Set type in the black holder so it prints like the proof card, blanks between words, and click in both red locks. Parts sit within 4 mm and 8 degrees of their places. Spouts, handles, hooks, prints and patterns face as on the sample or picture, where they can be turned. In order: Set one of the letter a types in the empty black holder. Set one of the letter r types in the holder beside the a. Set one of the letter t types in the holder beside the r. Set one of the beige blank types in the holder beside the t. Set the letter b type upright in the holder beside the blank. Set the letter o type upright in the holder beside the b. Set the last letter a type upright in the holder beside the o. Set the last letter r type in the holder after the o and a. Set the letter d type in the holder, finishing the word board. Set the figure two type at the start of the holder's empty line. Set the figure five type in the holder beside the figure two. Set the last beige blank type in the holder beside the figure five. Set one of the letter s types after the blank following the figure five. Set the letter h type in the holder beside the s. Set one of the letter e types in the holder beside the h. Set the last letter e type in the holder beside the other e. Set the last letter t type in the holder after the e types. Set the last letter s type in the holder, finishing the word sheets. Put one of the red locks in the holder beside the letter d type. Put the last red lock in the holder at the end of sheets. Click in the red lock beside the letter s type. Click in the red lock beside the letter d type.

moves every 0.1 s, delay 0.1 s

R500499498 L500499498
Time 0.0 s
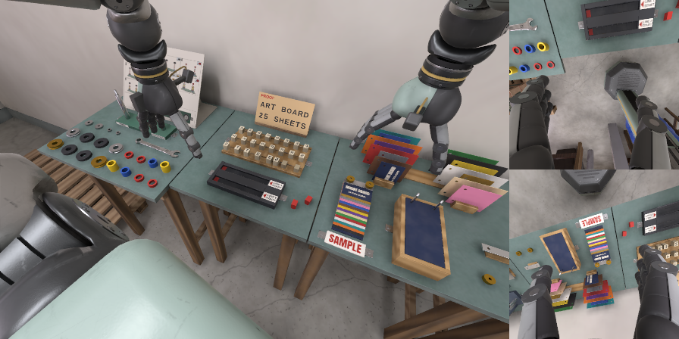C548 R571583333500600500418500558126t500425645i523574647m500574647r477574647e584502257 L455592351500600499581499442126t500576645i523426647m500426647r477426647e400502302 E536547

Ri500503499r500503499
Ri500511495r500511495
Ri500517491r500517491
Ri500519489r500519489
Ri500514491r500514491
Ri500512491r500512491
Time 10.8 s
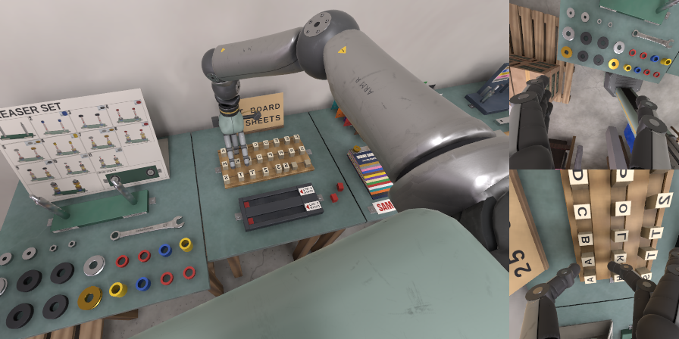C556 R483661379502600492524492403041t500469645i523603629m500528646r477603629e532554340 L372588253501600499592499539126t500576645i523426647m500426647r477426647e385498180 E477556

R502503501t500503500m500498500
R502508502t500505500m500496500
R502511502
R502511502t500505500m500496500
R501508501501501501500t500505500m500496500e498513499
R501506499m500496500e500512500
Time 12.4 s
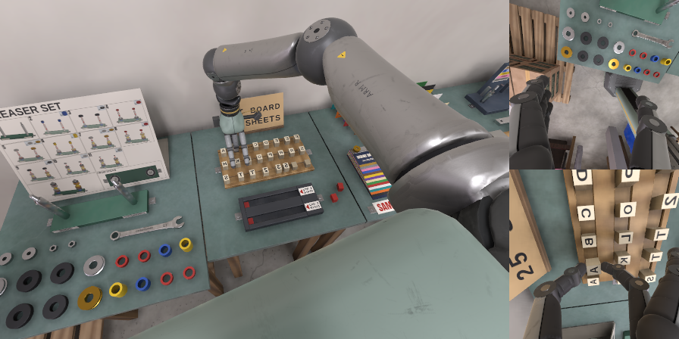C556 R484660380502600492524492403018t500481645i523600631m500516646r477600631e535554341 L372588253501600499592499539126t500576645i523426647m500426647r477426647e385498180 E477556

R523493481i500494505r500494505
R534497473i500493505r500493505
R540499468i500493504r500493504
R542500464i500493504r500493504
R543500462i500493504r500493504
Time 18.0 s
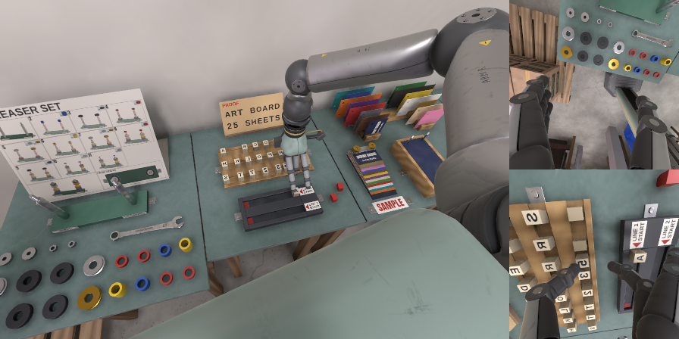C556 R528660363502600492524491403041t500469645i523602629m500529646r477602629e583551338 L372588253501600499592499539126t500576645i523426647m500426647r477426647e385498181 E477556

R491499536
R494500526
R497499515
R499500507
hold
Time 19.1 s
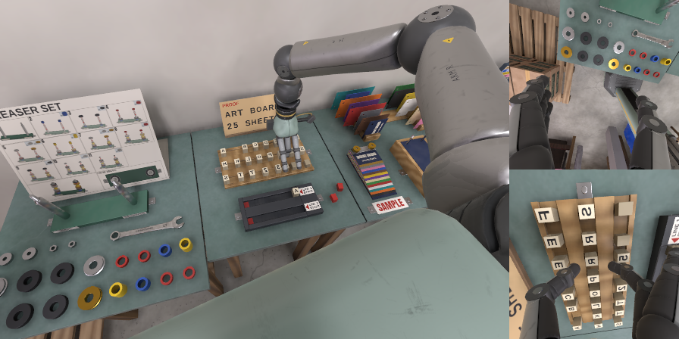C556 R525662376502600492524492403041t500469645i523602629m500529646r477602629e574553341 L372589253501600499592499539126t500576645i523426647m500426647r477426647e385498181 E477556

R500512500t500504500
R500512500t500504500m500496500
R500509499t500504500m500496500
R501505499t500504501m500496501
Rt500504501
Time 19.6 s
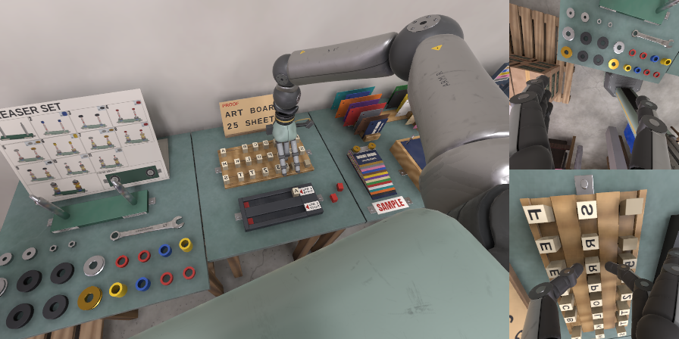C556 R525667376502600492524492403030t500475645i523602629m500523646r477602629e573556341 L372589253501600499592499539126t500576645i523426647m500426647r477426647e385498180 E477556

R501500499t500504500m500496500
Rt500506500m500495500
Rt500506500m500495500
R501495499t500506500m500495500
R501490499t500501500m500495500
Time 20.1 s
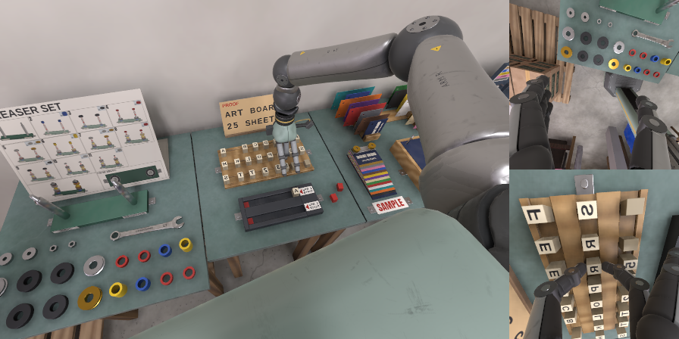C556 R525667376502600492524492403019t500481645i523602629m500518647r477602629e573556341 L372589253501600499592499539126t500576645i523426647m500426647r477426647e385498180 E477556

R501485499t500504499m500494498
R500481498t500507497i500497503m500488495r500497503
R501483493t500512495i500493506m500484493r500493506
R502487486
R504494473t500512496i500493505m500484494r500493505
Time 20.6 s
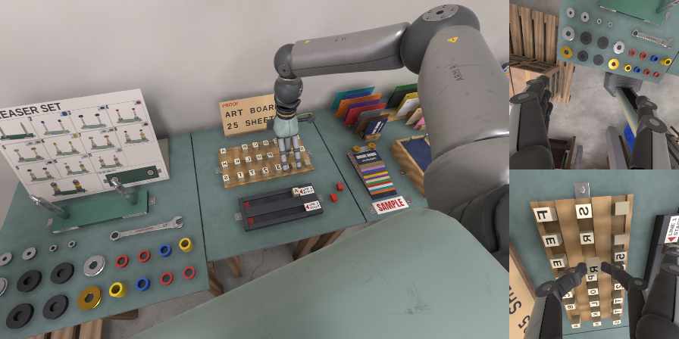C556 R525659373502600493524492403016t500482645i523597634m500516646r477597634e577551341 L372589253501600499592499539126t500576645i523426647m500426647r477426647e385498181 E477556

R506498461i500493505r500493505
R507499453i500493505r500493505e522498493 Le499501503
R506500450i500493504r500493504e520498493
R506500450i500493504r500493504
R506501452
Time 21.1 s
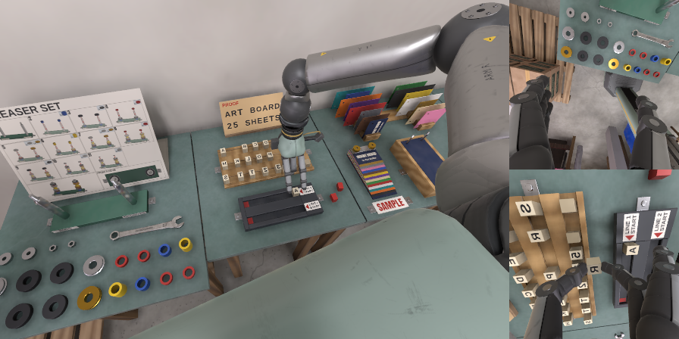C556 R528658349502600493524493403016t500482645i523587641m500516646r477587641e589550337 L372588253501600499592499539126t500576645i523426647m500426647r477426647e385498181 E477556

R505501461i500494503r500494503
R504501470
R503500483i500495503r500495503
R502500492i500496502r500495502
hold
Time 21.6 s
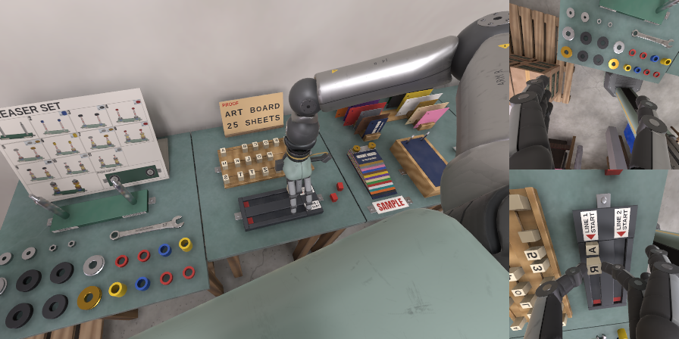C556 R530659336502600492524492403016t500482645i523580644m500516646r477580644e593552335 L372588253501600499592499539126t500576645i523426647m500426647r477426647e385498181 E477556

hold
hold
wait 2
R500504500
R500508500
R500511500
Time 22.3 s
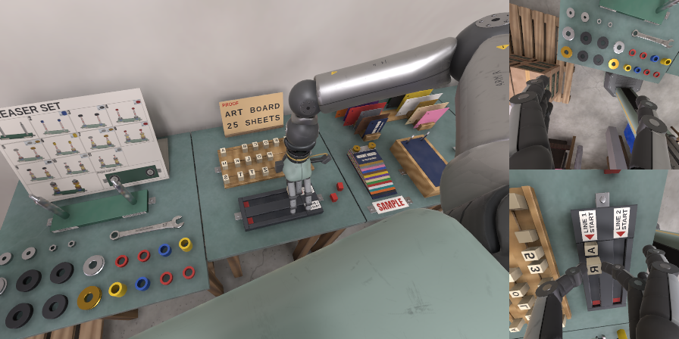C556 R530660336502600492524492403016t500482645i523578645m500516646r477577645e592553335 L372588253501600499592499539126t500576645i523426647m500426647r477426647e385498181 E477556

R501511500
R501510500
R501508499
R501506499
R502503500
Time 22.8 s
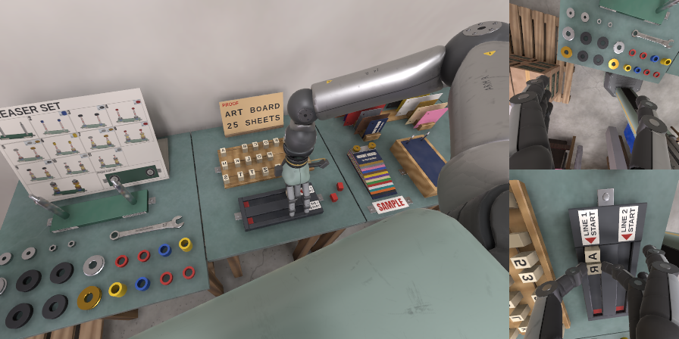C556 R530666336502600492524492403016t500482645i523578645m500516646r477577645e591556336 L372588253501600499592499539126t500576645i523426647m500426647r477426647e385498181 E477556

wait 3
R501500499t500506498m500492497
R502500499t500499500m500499500
Rm500501500
Rt500499500
Rt500499500m500501500
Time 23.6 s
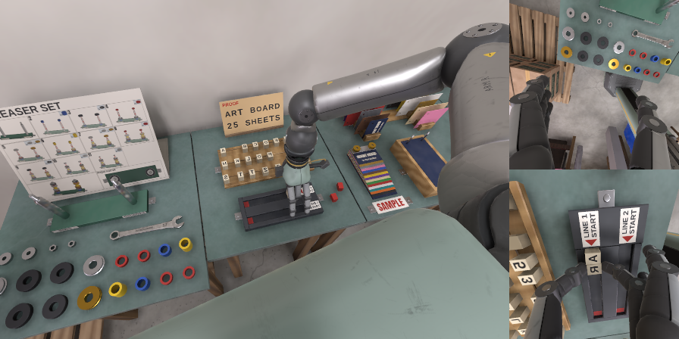C556 R530666336502600492524492403019t500481645i523578645m500518647r477577645e592556335 L372588253501600499592499539126t500576645i523426647m500426647r477426647e385498181 E477556

Rt500499500m500501500
R501497500t500495500i500502499m500505500r500502499e498496501
R501493499t500490500i500513493m500508500r500512494
R500489499t500488500i500516490m500510500r500517491
R500488500t500492500i500517489m500507500
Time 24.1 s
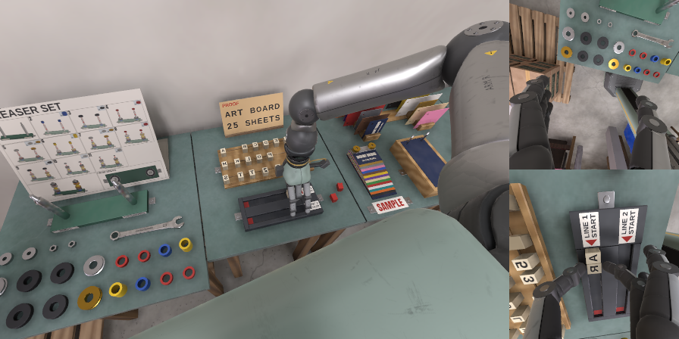C556 R530665336502600492524492403031t500475645i523585642m500523647r477583642e592554335 L372588253501600499592499539126t500576645i523426647m500426647r477426647e385499181 E477556

R496489503i500513491r500513491
R490492506i500509493r500509493
R480495511i500506495r500508493
R471498517
R465500521
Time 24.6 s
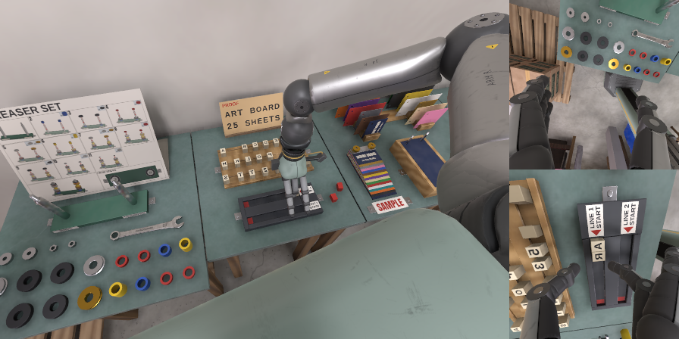C556 R524660340502600492524492403042t500469645i523601630m500529647r477600631e584553338 L372588253501600499592499539126t500576645i523426647m500426647r477426647e384499181 E477556

R463500522
R463500521e459499511
R465499520
R472499517
R480500512
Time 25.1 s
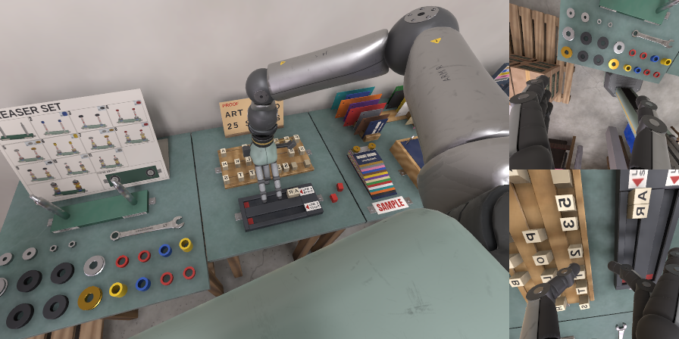C556 R504661352502600492524491403042t500469645i523602629m500529647r477602629e565553343 L372589253501600499592499539126t500576645i523426647m500426647r477426647e385499181 E477556

R489500507
R496500503
R500499501
R501499500
hold
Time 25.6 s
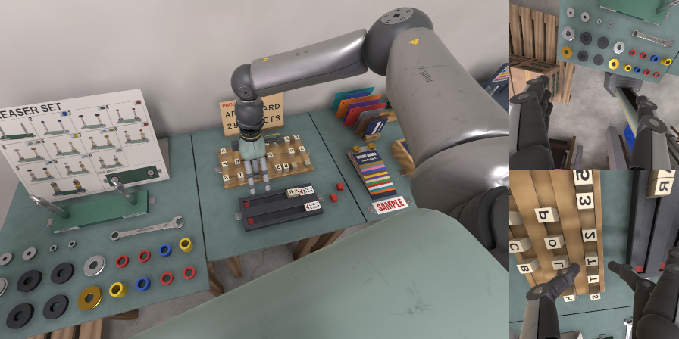C556 R499661355502600492524492403042t500469645i523602629m500529647r477602629e561554343 L372589253501600499592499539126t500576645i523426647m500426647r477426647e385499181 E477556

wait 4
R502499499
hold
hold
hold
R501504500t500504500m500496500
R501510500t500506500m500495500
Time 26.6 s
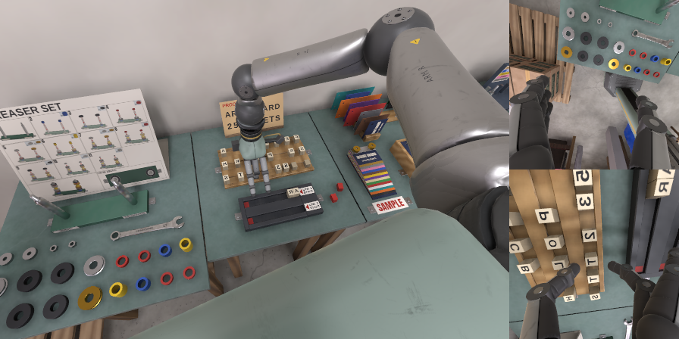C556 R500662355502600492524492403041t500469645i523602629m500528647r477602629e561554343 L372589253501600499592499539126t500576645i523426647m500426647r477426647e385499181 E477556

R501513499m500494500
R500511500t500506500m500494500
R501509499t500506500m500494500
R501505499t500506500m500494500
Rt500506500m500494500
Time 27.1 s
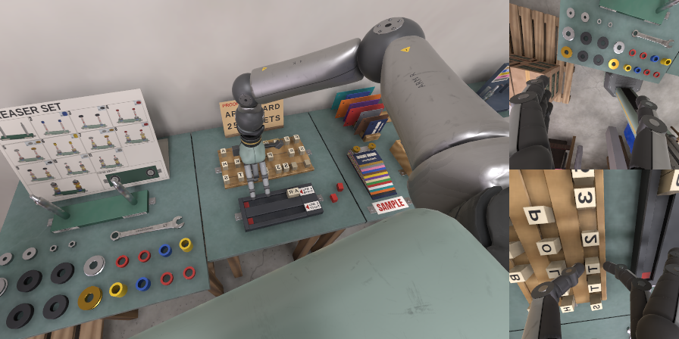C556 R500667355502600492524492403024t500478645i523602629m500520647r477602629e560558343 L372589253501600499592499539126t500576645i523426647m500426647r477426647e385499181 E477556

Rt500506500m500494500
Rt500506500m500494500
Rt500503498m500495498
R501495499t500507497i500496503m500489495r500496503
R501490499t500511495i500494505m500483492r500494505
R501485499i500494505r500494505
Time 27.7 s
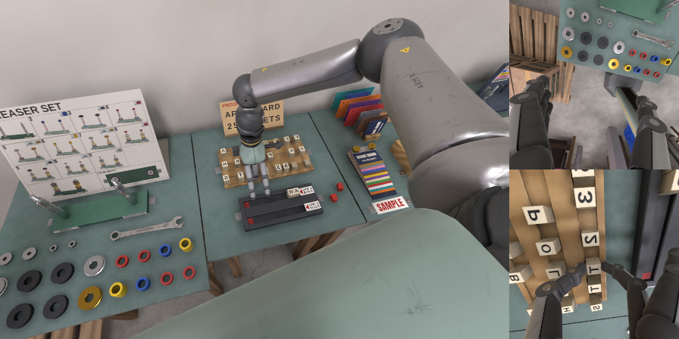C556 R500666355502600492524492403017t500481645i523600631m500516647r477601630e560557343 L372589253501600499592499539126t500576645i523426647m500426647r477426647e385499181 E477556

R502482499t500512496i500494505r500494505
R506484496i500494505r500494505
R513488490i500493505r500493505
R525494481i500493504r500493504
R535498473i500494504r500493504e534495494
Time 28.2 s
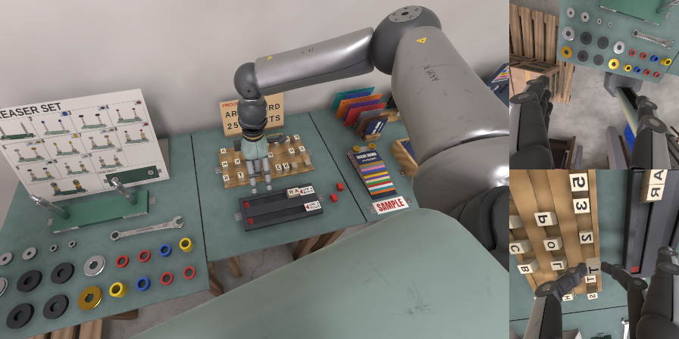C556 R503659352502600492524492403016t500481645i523591638m500516646r477591638e568553342 L372589253501600499592499539126t500576645i523426647m500426647r477426647e385499181 E477556

R540500469i500494504r500493504
R540500468i500493504r500493504
R535500473i500496502r500493504
R526501480r500494503
R515501488i500498501r500495502
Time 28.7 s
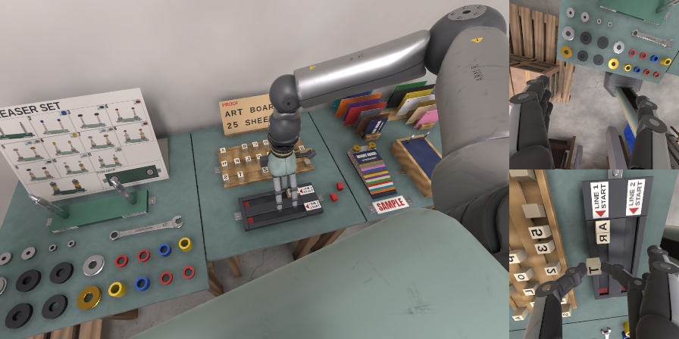C556 R522658337502600493524492403016t500482645i523583643m500516646r477581644e587552337 L372588253501600499592499539126t500576645i523426647m500426647r477426647e385498181 E477556

R507500494
hold
R501500499
hold
hold
hold
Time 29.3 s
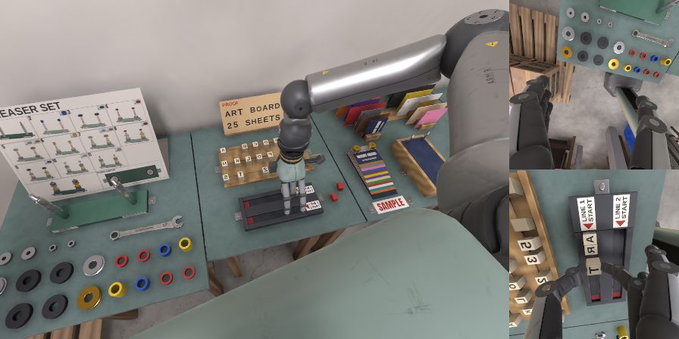C556 R525658334502600492524492403016t500482645i523581644m500516646r477577645e589552337 L372588253501600499592499539126t500576645i523426647m500426647r477426647e385498181 E477556

R501504500
R501509500
R502511500
R501511500
R501510499
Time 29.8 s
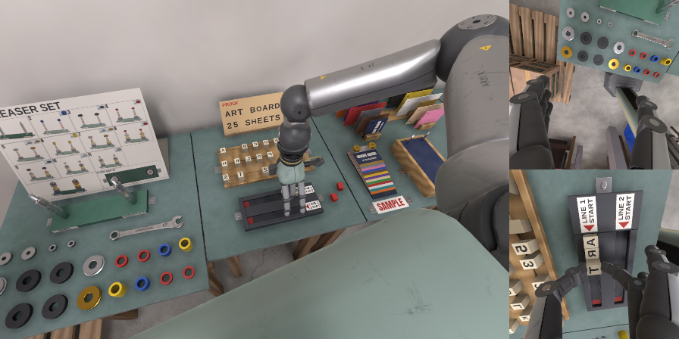C556 R526663335502600492524492403016t500482645i523581644m500516646r477577645e588554337 L372588253501600499592499539126t500576645i523426647m500426647r477426647e385498181 E477556

R501508499
R502506499
R502504499
R502501499
hold
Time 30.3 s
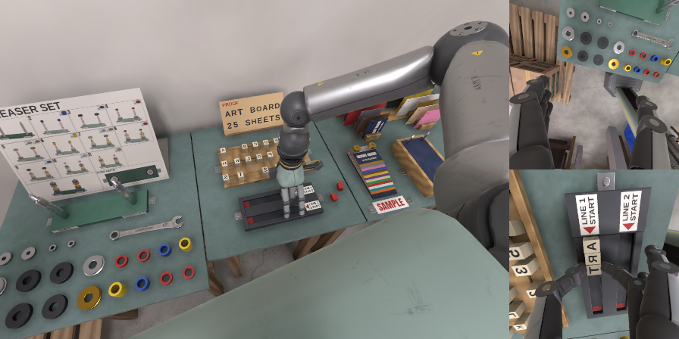C556 R526666335502600492524492403016t500482645i523581644m500516646r477577645e588556337 L372588253501600499592499539126t500576645i523426647m500426647r477426647e385498181 E477556

hold
Rt500508497i500499500m500488496
R502500500t500503499i500499500m500496499
Rt500499500i500501500m500501500
Ri500501500
Rt500499500
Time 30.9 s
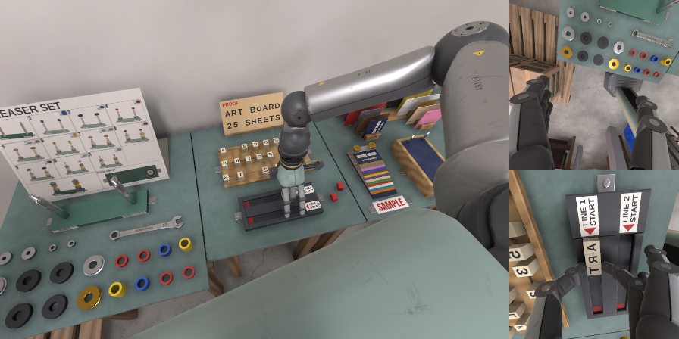C556 R526666335502600492524492403019t500480645i523581644m500518647r477577645e588556337 L372588253501600499592499539126t500576645i523426647m500426647r477426647e385498181 E477556

Rt500499500m500501500
R501497499t500497500m500503500
R501494499t500492500i500507496m500507500r500508496
R500489499t500489500i500514491m500510500r500514493
R501487501t500491500i500515490r500518490
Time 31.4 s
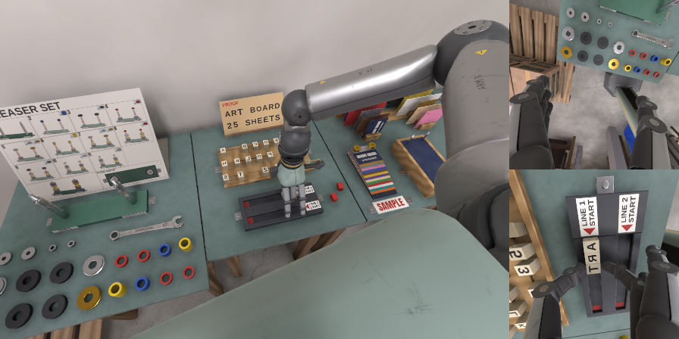C556 R526664335502600492524492403031t500475645i523586641m500523647r477583642e589555337 L372588253501600499592499539126t500576645i523426647m500426647r477426647e385498181 E477556

R503488506i500514490r500516490
R505491512t500498500i500510492r500512491e503492500
R509495525r500508494e503492500
R513499537i500503497
R516501544i500504497r500503497
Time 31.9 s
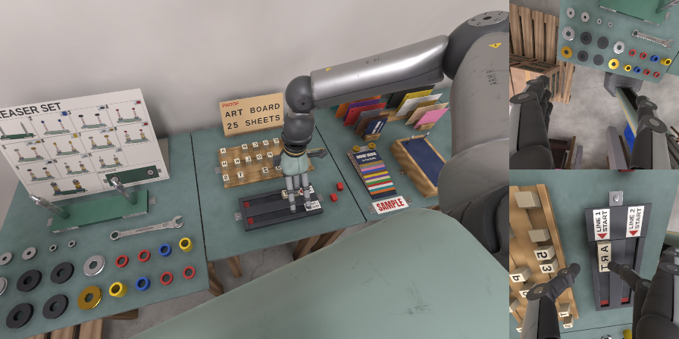C556 R530661346502600492524492403041t500469645i523599632m500529647r477601631e590552336 L372588253501600499592499539126t500576645i523426647m500426647r477426647e385499181 E477556

R516501545
R513500537
R510500527i500501499
R506500515
R503500506
